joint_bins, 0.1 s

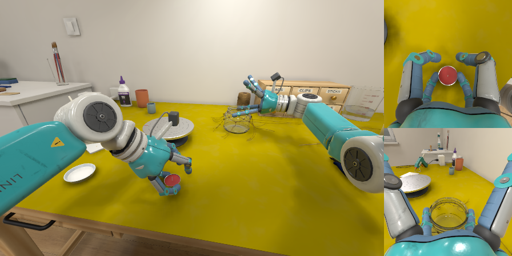R joints 16 27 45 68 97 -75 53, 516 -534 129, 86 51 0, 36 -61 -71, 126, tips 0 -105 99, 104 0 100, 0 73 124, -69 0 126. L joints 47 -7 -45 70 -130 67 -78, 401 -190 33, -2 -64 -76, -72 -52 46, 46, tips 0 27 121, 25 0 120, 0 -32 122, -32 0 122. Torso joints 408. Camera 152 -53 282, 74 -52 -43, -58 -81 0

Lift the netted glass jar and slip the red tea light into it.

128 128 128 128 128 128 128 255 128 128 128 128 128 128 128 128 128 128 128 128 128 128 128 128 128 128 128 62 128 128 128 128 128 128 128 128 128 128 128 128 128
